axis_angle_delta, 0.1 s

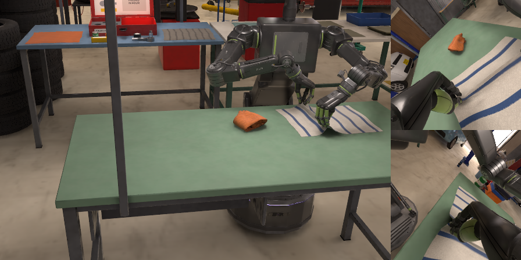R 331 29 848, 1 0 -100, -15 99 0, 0, tips 14 40 125, 22 50 126, 4 53 126, -13 47 122, -27 49 109. L 555 59 847, -1 0 -100, -13 99 0, 0, tips 16 -40 124, 21 -52 126, 4 -50 124, -13 -47 122, -28 -48 109. Base. Camera 2077 -471 1529, -90 1 -43, 1 100 1

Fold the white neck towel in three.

right position: 0.0 0.0 0.6; rotation: -0.78 0.57 -0.25 0.1; thumb: 0.6 3.9 -2.2; index: -0.3 -2.2 -1.1; middle: 0.1 -1.2 -0.6; ring: 0.0 -0.1 0.0; little: 0.0 0.0 0.0
left position: 0.0 0.1 0.6; rotation: 0.01 -0.92 0.38 0.1; thumb: 0.4 -3.4 -1.9; index: -0.2 2.3 -1.1; middle: 0.1 1.0 -0.5; ring: 0.0 0.0 0.0; little: 0.0 0.0 0.0
base: 0.0 0.0 0.0
